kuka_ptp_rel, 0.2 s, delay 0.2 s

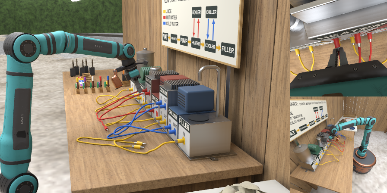R joints -25 3 98 -11 61 -148, 706 256 134, 34 -2 -94, -7 -100 0, 8. Base. Camera 181 -1419 536, 31 92 -24, 95 -32 -1

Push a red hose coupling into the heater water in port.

GRIP(22.3)
SET_base({forward -0.3, left 0.0, turn_left 0.02})
